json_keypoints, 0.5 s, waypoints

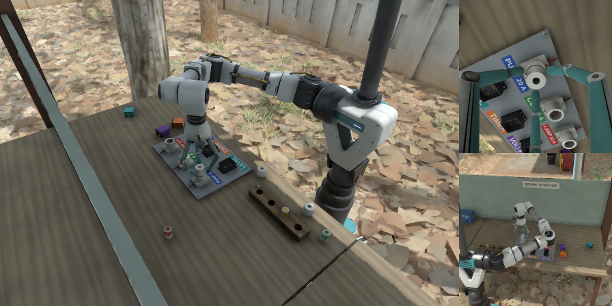R 540 -256 81, 1 -1 -100, 58 -81 1, 45, tips 0 -29 200, 24 14 199, -25 15 199. Base. Camera 897 378 775, -46 -60 -65, -80 60 1
{"arm": {"points": [539.8, -255.0, 201.0, 521.4, -229.7, 80.7, 559.4, -282.4, 81.4], "thumb": [0.0, -28.7, 199.8], "index": [24.4, 14.5, 199.3], "middle": [-25.4, 14.8, 199.3]}, "base": [0.0, 0.0, 0.000]}

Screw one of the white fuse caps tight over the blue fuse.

{"arm": {"points": [540.0, -256.3, 200.8, 510.0, -247.0, 80.6, 571.7, -266.0, 81.1], "thumb": [0.0, -28.6, 199.8], "index": [24.6, 14.5, 199.3], "middle": [-25.5, 15.2, 199.2]}, "base": [-0.1, -0.7, 0.000]}
